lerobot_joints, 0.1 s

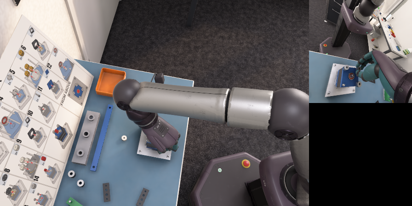R joints 33 40 3 70 9 106 -164, 449 -214 106, 0 1 -100, -68 73 0, 7, tips 15 35 124, 24 58 125, 6 57 125, -10 43 56, -22 42 51. Torso joints 610. Base. Camera 584 14 925, -15 -40 -91, -97 24 6
{"j1.pos": 33.0, "j2.pos": 40.2, "j3.pos": 2.8, "j4.pos": 69.6, "j5.pos": 9.0, "j6.pos": 105.8, "j7.pos": -164.0, "grip.pos": 8, "thumb_x.pos": 15.2, "thumb_y.pos": 35.2, "thumb_z.pos": 124.2, "index_x.pos": 23.8, "index_y.pos": 58.2, "index_z.pos": 125.3, "middle_x.pos": 5.7, "middle_y.pos": 56.7, "middle_z.pos": 125.0, "ring_x.pos": -10.5, "ring_y.pos": 42.6, "ring_z.pos": 55.8, "little_x.pos": -22.0, "little_y.pos": 41.6, "little_z.pos": 51.2, "t1.pos": 609.7, "forward.pos": 0.0, "left.pos": 0.0, "turn_left.pos": 0.0}

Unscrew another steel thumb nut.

{"j1.pos": 33.1, "j2.pos": 40.1, "j3.pos": 3.9, "j4.pos": 69.3, "j5.pos": 7.4, "j6.pos": 106.2, "j7.pos": -164.5, "grip.pos": 6, "thumb_x.pos": 15.2, "thumb_y.pos": 34.6, "thumb_z.pos": 124.2, "index_x.pos": 23.8, "index_y.pos": 58.8, "index_z.pos": 125.4, "middle_x.pos": 5.7, "middle_y.pos": 57.2, "middle_z.pos": 125.0, "ring_x.pos": -10.7, "ring_y.pos": 42.8, "ring_z.pos": 55.5, "little_x.pos": -21.5, "little_y.pos": 41.2, "little_z.pos": 51.6, "t1.pos": 609.5, "forward.pos": -0.2, "left.pos": 0.0, "turn_left.pos": 0.0}
